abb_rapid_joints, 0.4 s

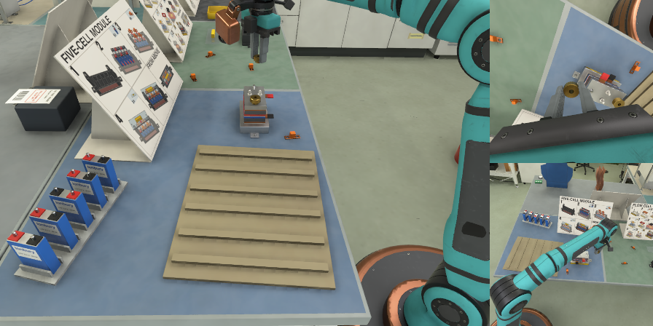R joints 54 12 81 0 87 -85, 485 -578 149, 0 0 -100, -51 86 0, 27. Base. Camera 653 341 541, -11 -75 -65, -99 13 2
MoveAbsJ [53.7,11.6,80.7,-0.1,87.5,-84.5], vmax, fine, tool0;
g_MoveTo 27.0;
Set_base [0.0,0.0,0.0];

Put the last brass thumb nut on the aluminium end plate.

MoveAbsJ [49.8,8.5,87.0,0.0,84.7,-96.0], vmax, fine, tool0;
g_MoveTo 16.4;
Set_base [-0.1,0.1,0.0];
